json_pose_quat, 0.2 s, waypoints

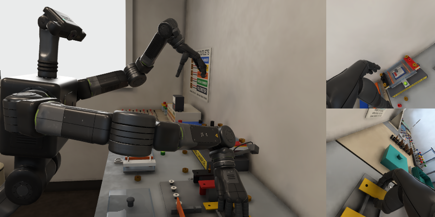R 603 -349 24, 0 0 -100, 0 -100 0, 29, tips 14 25 124, 24 68 125, 6 69 125, -10 41 62, -21 39 56. L 587 144 386, 0 0 -100, -100 0 0, 96, tips 15 12 123, 21 -106 124, 4 -106 125, -13 -107 122, -28 -104 102. Base. Camera 326 -903 442, 13 97 -19, 99 -13 3
{"right": {"position": [0.603, -0.349, 0.024], "rotation": [0.002, 1.000, 0.000, -0.001], "gripper": 0.029, "thumb": [0.014, 0.025, 0.124], "index": [0.024, 0.068, 0.125], "middle": [0.006, 0.069, 0.125], "ring": [-0.010, 0.041, 0.062], "little": [-0.021, 0.039, 0.056]}, "left": {"position": [0.587, 0.144, 0.386], "rotation": [0.000, -0.707, 0.707, 0.000], "gripper": 0.096, "thumb": [0.015, 0.012, 0.123], "index": [0.021, -0.106, 0.124], "middle": [0.004, -0.106, 0.125], "ring": [-0.013, -0.107, 0.122], "little": [-0.028, -0.104, 0.102]}, "base": [0.000, 0.000, 0.000]}

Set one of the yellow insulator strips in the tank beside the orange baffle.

{"right": {"position": [0.602, -0.348, 0.030], "gripper": 0.014, "thumb": [0.017, 0.045, 0.119], "index": [0.022, 0.056, 0.122], "middle": [0.006, 0.060, 0.122], "ring": [-0.010, 0.041, 0.059], "little": [-0.020, 0.039, 0.054]}}
